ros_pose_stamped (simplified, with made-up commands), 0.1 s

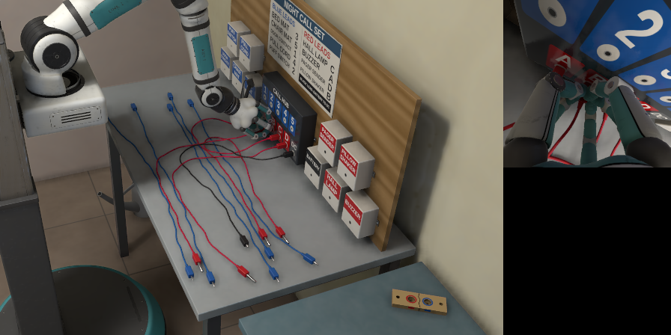R 687 35 60, 77 -4 -64, -24 -94 -24, 7, tips 0 -11 139, 4 -2 136, 7 8 139, -2 13 141, -11 -10 141. Base. Camera -98 -1507 1201, 34 72 -60, 92 -40 5
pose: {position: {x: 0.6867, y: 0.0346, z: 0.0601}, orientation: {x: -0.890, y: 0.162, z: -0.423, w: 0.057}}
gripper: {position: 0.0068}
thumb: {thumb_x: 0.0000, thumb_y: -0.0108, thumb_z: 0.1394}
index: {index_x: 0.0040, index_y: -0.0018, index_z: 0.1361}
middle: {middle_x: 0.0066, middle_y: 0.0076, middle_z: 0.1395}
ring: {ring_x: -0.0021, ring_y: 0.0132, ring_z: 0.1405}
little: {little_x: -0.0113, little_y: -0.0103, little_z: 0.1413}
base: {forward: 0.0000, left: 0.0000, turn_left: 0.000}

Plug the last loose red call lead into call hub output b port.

pose: {position: {x: 0.6916, y: 0.0348, z: 0.0633}, orientation: {x: -0.880, y: 0.161, z: -0.442, w: 0.062}}
gripper: {position: 0.0177}
thumb: {thumb_x: 0.0000, thumb_y: -0.0278, thumb_z: 0.1454}
index: {index_x: 0.0240, index_y: -0.0078, index_z: 0.1451}
middle: {middle_x: 0.0146, middle_y: 0.0206, middle_z: 0.1445}
ring: {ring_x: -0.0121, ring_y: 0.0222, ring_z: 0.1445}
little: {little_x: -0.0223, little_y: -0.0103, little_z: 0.1443}
